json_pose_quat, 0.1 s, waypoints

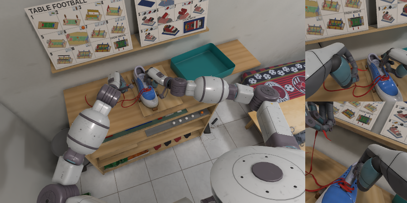R 890 31 905, 48 32 -82, 81 20 55, 0, tips 30 55 100, 26 60 154, 8 55 93. L 836 174 985, 20 -41 -89, -98 -9 -18, 0, tips 23 -50 133, 28 -64 136, 9 -56 79. Base. Camera 176 271 1826, 51 -20 -84, -37 -93 0
{"right": {"position": [0.890, 0.031, 0.905], "rotation": [0.104, 0.564, 0.768, 0.284], "gripper": 0.000, "thumb": [0.030, 0.055, 0.100], "index": [0.026, 0.060, 0.154], "middle": [0.008, 0.055, 0.093]}, "left": {"position": [0.836, 0.174, 0.985], "rotation": [0.079, 0.705, -0.670, 0.220], "gripper": 0.000, "thumb": [0.023, -0.050, 0.133], "index": [0.028, -0.064, 0.136], "middle": [0.009, -0.056, 0.079]}, "base": [0.000, 0.000, 0.000]}

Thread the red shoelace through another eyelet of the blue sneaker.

{"right": {"position": [0.890, 0.030, 0.905], "rotation": [0.103, 0.564, 0.767, 0.287]}, "left": {"position": [0.850, 0.143, 0.949], "rotation": [-0.019, 0.722, -0.677, 0.144], "thumb": [0.026, -0.060, 0.128], "index": [0.031, -0.053, 0.129]}}
